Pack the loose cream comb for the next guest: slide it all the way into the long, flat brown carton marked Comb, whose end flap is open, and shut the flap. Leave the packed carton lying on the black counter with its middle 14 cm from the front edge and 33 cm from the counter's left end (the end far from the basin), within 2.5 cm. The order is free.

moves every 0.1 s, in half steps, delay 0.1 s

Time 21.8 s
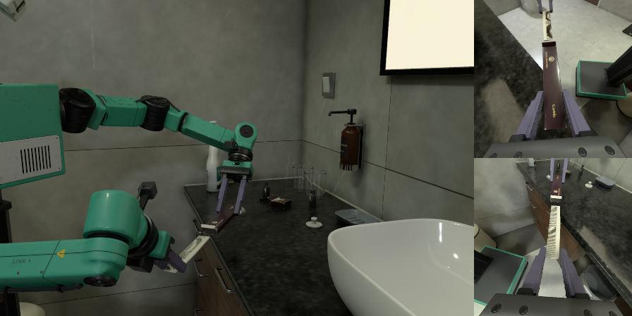C511 R470587424523566571595500470028e385560385 L493587499480576439405500531038e435525549

R505500535
R510500544
R512500544
R514498555
R519498565
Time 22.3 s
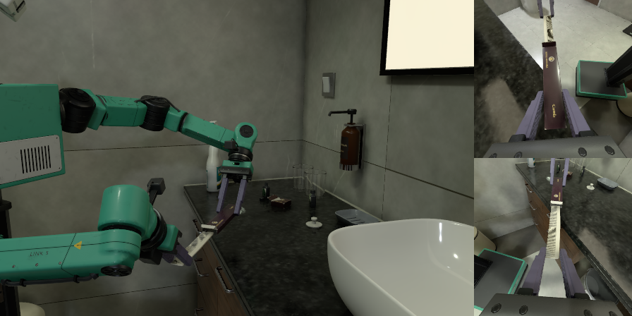C511 R472587433522567571595501470028e387560389 L493587499480576439405500531038e435525549

R521498578
R524498584
R526498585
R524496582
R518498569
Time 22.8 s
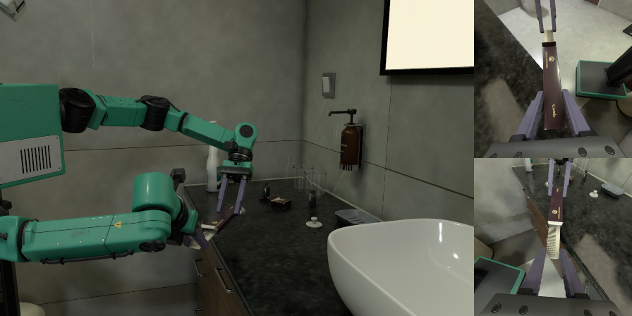C511 R479587453522567571595501470028e395557399 L493587499480577439405500531038e435525549

R513500552
R506500527
R501498508500500498510
hold
hold
